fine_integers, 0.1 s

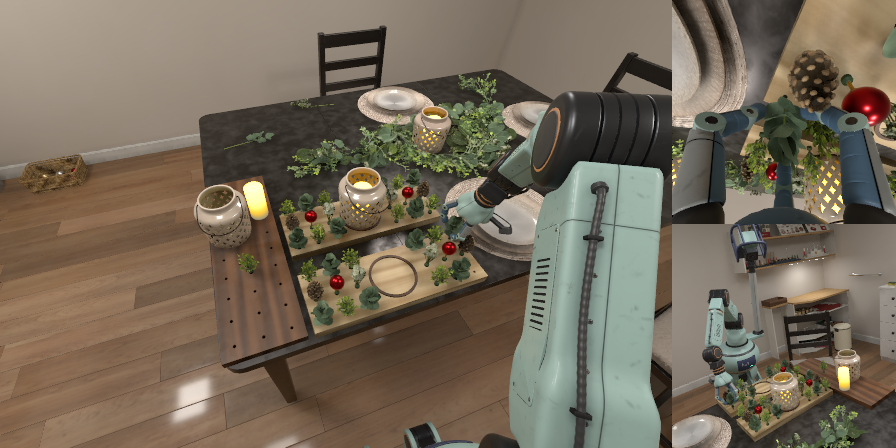R 490 -317 81, 26 7 -96, 6 99 8, 45, tips 0 -31 146, 25 15 146, -27 16 146. Base. Head -18 48. Camera 48 186 737, 64 -21 -74, -31 -95 0
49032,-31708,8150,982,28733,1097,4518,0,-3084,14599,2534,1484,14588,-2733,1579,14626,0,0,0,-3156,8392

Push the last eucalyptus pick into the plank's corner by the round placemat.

49029,-31706,7183,987,28733,1105,3030,0,-1854,14154,992,642,13995,-1097,526,13928,3,1,0,-3160,8392
